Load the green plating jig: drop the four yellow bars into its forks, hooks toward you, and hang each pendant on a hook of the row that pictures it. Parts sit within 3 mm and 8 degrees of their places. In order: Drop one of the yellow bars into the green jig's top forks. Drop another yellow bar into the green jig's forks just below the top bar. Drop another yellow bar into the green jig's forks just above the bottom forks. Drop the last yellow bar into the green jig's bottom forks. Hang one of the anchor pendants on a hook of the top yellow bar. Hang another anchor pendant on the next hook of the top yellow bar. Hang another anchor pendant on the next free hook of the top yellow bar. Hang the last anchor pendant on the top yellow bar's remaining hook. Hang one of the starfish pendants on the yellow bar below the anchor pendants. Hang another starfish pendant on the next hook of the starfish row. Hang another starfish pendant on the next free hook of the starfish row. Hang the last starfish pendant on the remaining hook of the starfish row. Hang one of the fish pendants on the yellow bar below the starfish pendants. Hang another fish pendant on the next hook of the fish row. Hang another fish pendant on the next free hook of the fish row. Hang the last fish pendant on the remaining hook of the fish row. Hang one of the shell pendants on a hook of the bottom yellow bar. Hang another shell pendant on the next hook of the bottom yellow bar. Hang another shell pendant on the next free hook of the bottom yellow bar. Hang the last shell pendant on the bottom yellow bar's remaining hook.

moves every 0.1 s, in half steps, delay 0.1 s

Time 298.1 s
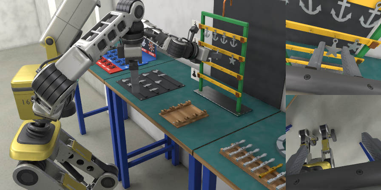C528 R488610470500600500504500400110e442586424 L570628569581534549552500414034e480598596

L519508513498498501500
L518508511
L515508508501500497500
L513508506504500494500
L511506507507500489500
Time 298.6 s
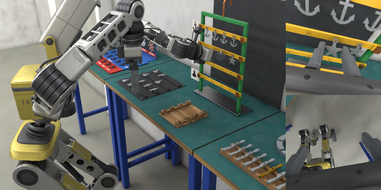C528 R488610470500600500504500400110e442586424 L575630572580533549552500415034e481601596

L510504505509502484500
L508504506509502484500
L508504504508500487500
L505502503507500489500
hold
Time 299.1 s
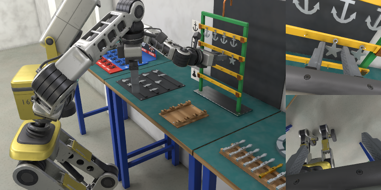C528 R488610470500600500504500400110e442586424 L577632573584519551552500414034e482603595

hold
L500500500
hold
L500500500500500500510
L500500500500500500508
hold
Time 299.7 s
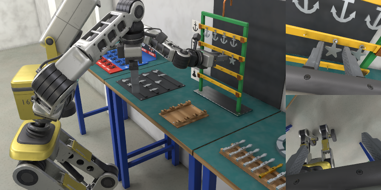C528 R488610470500600500504500400110e442586424 L577632573584517551552500414044e482604595

hold
L490498495
L471494484
L449498488496498506500e487474513
L427514504490498514500e481466536
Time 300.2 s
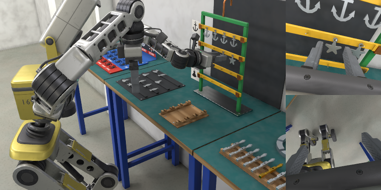C528 R489610470500600500504500400110e442586424 L574631572584517551552500414042e481602595

L415528529486498522500
L411540549482500529500
L411548562479500532500
L410550564479498532500
L412550564480498534500
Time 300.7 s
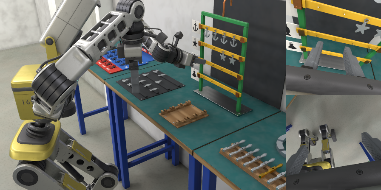C528 R488610470500600500504500400110e442586424 L553639580578541547552499415042e474596613

L411550562480498534500e450506589
L409550562478498535500e443510587
L407550563478498535500
L407548563480498534500
L409548561480498534500
